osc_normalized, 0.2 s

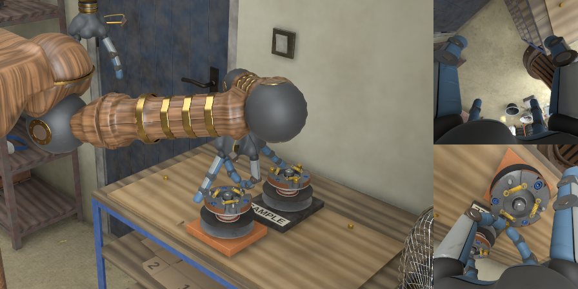R 513 -442 145, 6 -3 -100, 43 90 0, 8, tips 0 -13 163, 135 0 167, 0 14 163, -141 0 162. L 665 187 312, 0 0 -100, 0 -100 0, 195, tips 0 110 179, 110 0 179, 0 -110 179, -110 0 179. Camera -689 -1043 900, 79 44 -43, 50 -87 2

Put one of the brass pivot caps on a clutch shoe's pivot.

[0.001, -0.007, -0.007, 0.000, 0.000, 0.000, 1.00, 0.000, 0.000, 0.000, 0.000, 0.000, 0.000, 0.000, 0.000, 0.000, 0.000, 0.000, 0.000, 0.000, 0.000, 0.000, 0.000, 0.000, 0.000, -1.00, 0.000, 0.000, 0.000, 0.000, 0.000, 0.000, 0.000, 0.000, 0.000, 0.000, 0.000, 0.000]
